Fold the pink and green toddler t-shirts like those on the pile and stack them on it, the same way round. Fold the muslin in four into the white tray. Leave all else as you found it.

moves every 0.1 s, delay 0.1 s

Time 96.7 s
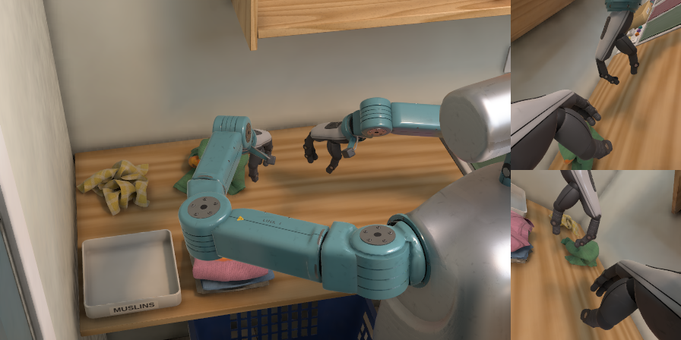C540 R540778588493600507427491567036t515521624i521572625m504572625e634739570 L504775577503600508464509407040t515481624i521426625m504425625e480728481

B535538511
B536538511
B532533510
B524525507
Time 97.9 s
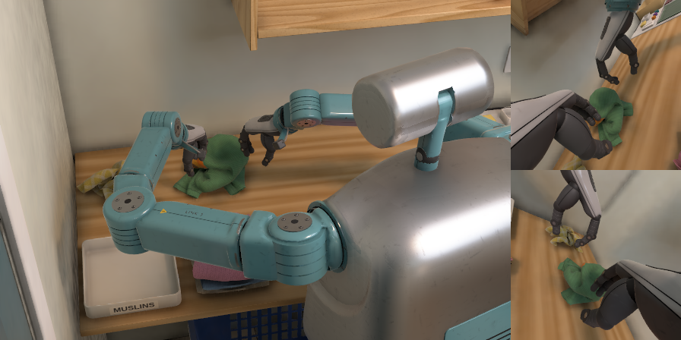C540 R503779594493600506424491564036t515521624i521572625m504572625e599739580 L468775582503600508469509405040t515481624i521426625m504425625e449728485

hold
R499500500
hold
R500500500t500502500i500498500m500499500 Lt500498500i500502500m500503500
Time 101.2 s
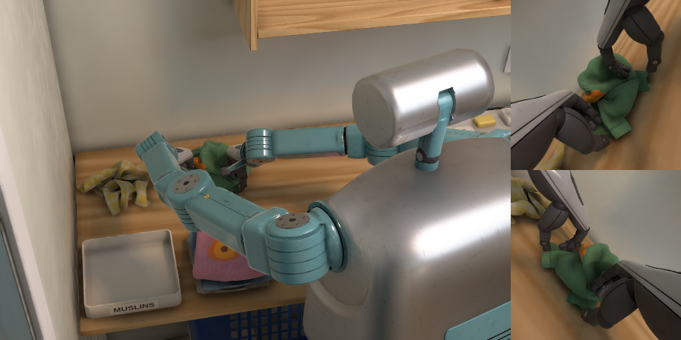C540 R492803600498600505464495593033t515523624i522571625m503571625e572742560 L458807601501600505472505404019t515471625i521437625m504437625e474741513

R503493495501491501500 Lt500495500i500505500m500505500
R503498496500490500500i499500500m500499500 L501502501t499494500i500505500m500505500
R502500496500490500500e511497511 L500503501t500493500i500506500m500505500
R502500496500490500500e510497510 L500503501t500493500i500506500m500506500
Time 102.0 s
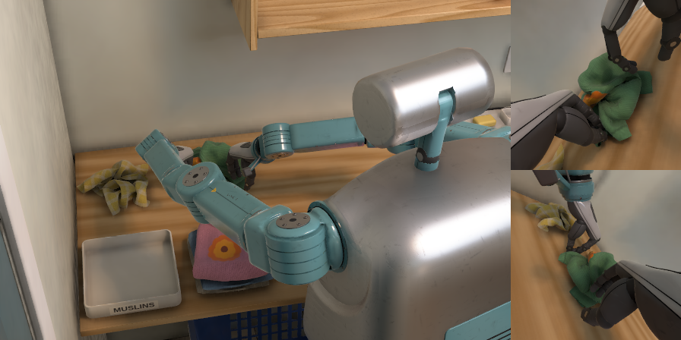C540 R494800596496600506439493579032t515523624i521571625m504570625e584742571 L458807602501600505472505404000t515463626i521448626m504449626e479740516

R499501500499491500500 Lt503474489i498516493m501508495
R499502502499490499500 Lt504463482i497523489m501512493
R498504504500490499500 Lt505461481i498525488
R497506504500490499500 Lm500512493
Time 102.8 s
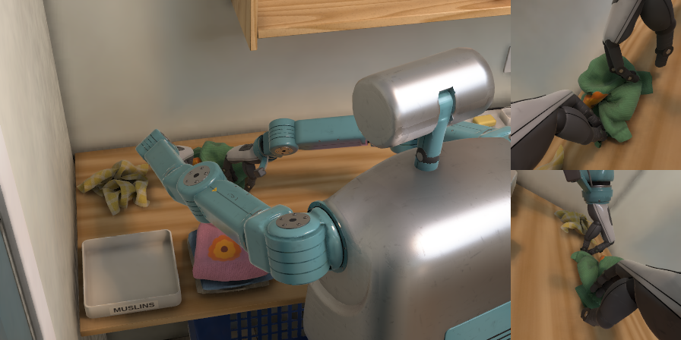C540 R493804597496600503420495560032t515523624i521571625m504570625e586743572 L458807602501600505472506404000t514462626i521451625m503452625e479740517

R500509500
hold
hold
R500504501i500499500m501499500
Rt500504500i500495500m500495500
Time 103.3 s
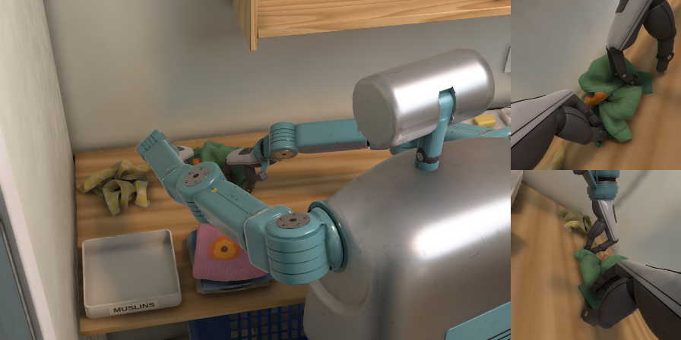C540 R493806597495600504419494559032t515523624i521571625m504570625e585744571 L459807602501600505472506404000t514462626i521451625m503452625e479740517

R500504500
R500504500t500504500i500495500m500496501
Rt500503501i500495500m500496501
Rt500503501i500494500m500496501
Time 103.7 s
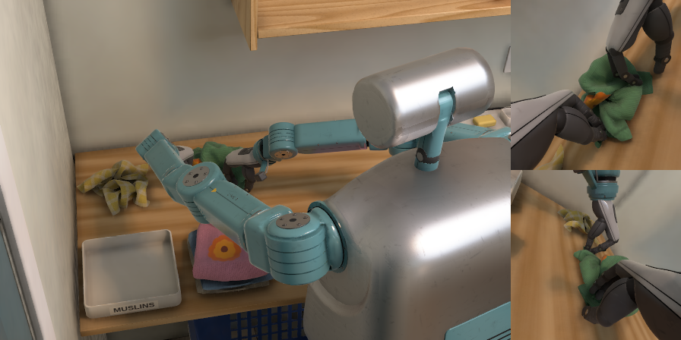C540 R492807598495600504419494559024t515527624i521566626m504565625e585744571 L459807602501600505472506404000t514462626i521451625m503452625e479740517

R500504501t500504500i500494500m500495500
Rt500506500i500494500m500495500
Rt500506499i500494499m500495500
R501504500t500505500i500493500m500496501
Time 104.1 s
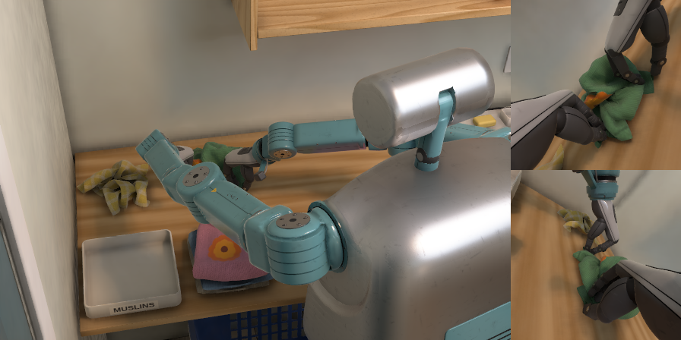C540 R492806598495600504419494559013t515532625i521560626m504560625e584744570 L459807602501600505472506404000t514462626i521451625m503452625e479740516

Rt500505500i500494500m500496501
Rt500504500i500494499m500496500
R501504500t500505500i500493498m500495500
Rt500506500i500494499m500495501
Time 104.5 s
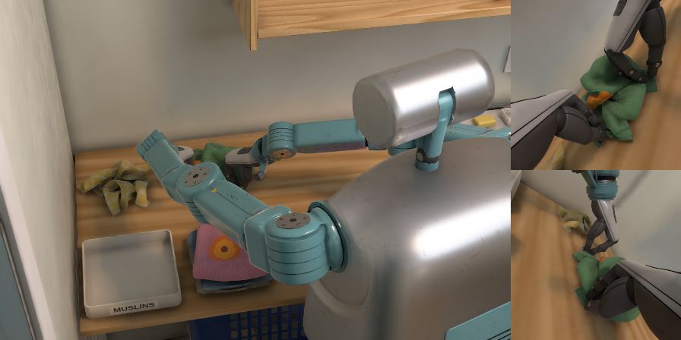C540 R492806598495600504419494559002t515537625i521553626m504554625e584744570 L459807602501600505472506404000t514462626i521450625m503452625e479740516

Rt500507500m500498501
Ri500498500m500499500
Rt501518493i499490496m501495497
Rt503530486i498481491m501490495
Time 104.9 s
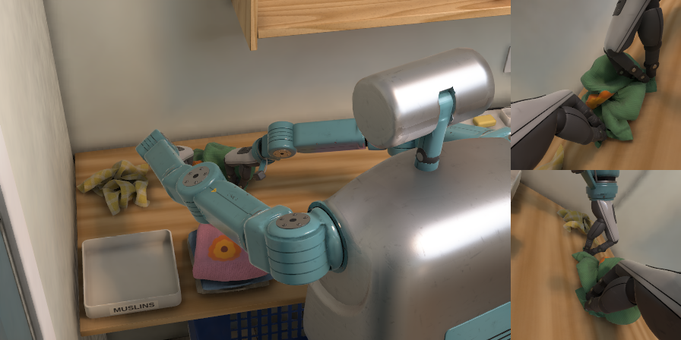C540 R492806598495600504419494559000t515539626i521551626m504552626e584744570 L459807602501600505472506404000t514462626i521450625m503452625e479740516

Rt504535481i497477488m501488494
hold
hold
R501496500t506530484 L498497499
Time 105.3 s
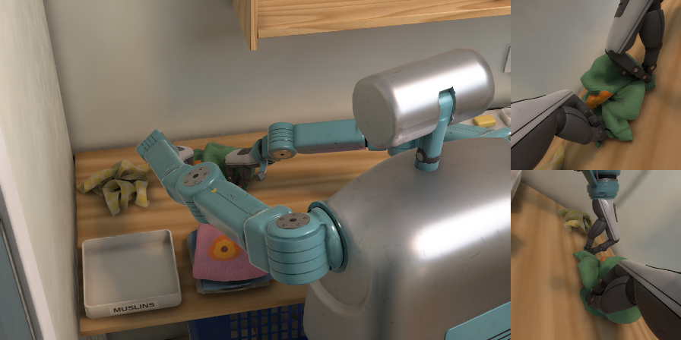C540 R492807598495600503419494559000t513546623i521549625m505547624e584744570 L459807602501600505472506404000t514462626i521450625m503452625e479740516

R503490500 L498492497501500500500
R506482499 L498485494502500499500
R508476498501500501500e515488514 L498479492502500499500
R511475497 L500476492502500499500
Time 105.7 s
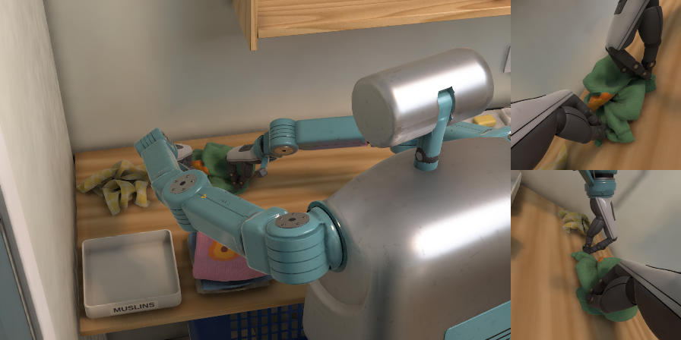C540 R493803598496600503419495559000t514546623i522549625m505548624e587743572 L458804601502600507472507404000t514458625i521452625m503451625e471741510

R513478498500500501500 L501477492502500499500e478490480
R514479498 L501477491502500499500e480489481
R516479497t502510496i498492496m499498499 L502477490502500499500e482490481
R519480497500500500500 L502477490503500499500e484491482
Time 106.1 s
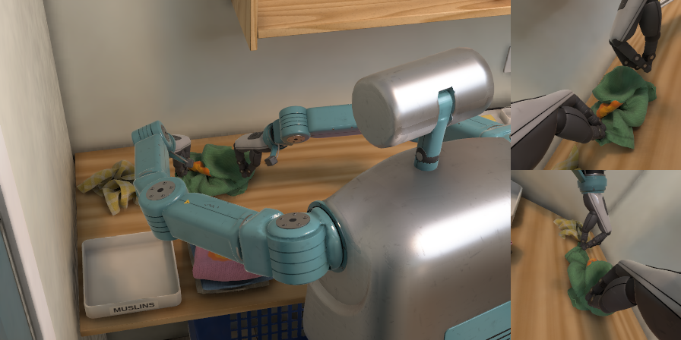C540 R499793597494600504419492559000t514546623i522549625m505548624e594738578 L458793597503600510473510404000t513458625i521452625m502451625e461737501

R520482498501500500500t503512495m500498499 L502478490
R517486499t503514495i499489496 L501482492502500499500
R514491498500500500500t502510496i500492497m500499500 L501488494
R508496499t501504498i500495498m500501500 L500494497
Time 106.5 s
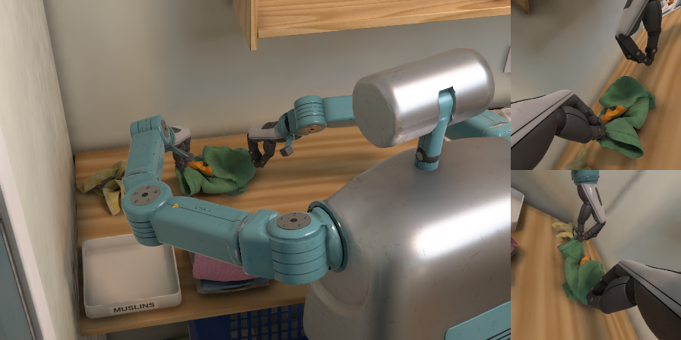C540 R506785596493600506419491559000t514545624i521552626m504548624e603735583 L459784594503599513473513405000t513458625i521452625m502451625e455733494

Rt500498500i500499500m499502501 L500498499
Rt500499499
Rt500500499i500498499
Ri500498499
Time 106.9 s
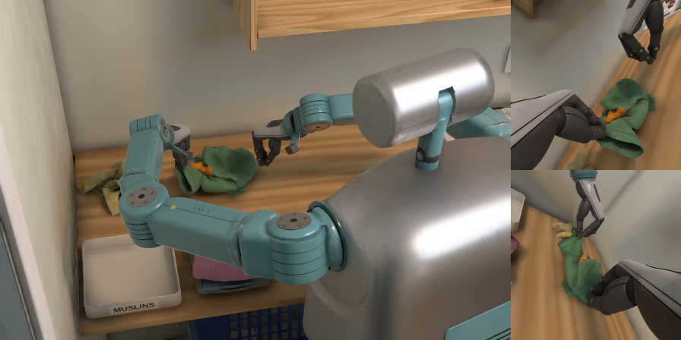C540 R508784596493600505419491559000t514543624i522552626m503549625e605734583 L459783593504599513473514405000t513458625i521452625m502451625e454733493

Rt501502499
Rt501503499 L501500500
hold
Rm500499500
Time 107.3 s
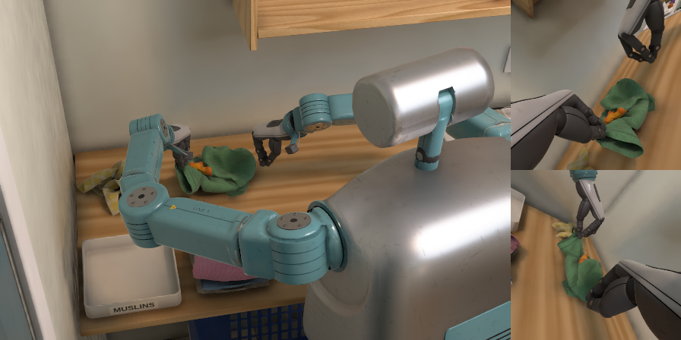C540 R508784596493600505419492559000t513542623i522549625m503550625e605734583 L459783593504599513473514405000t513458625i521452625m502451625e455733493

hold
Rt501503499m501499499
Ri501502500
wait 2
B499499498
B493494487
B483487470
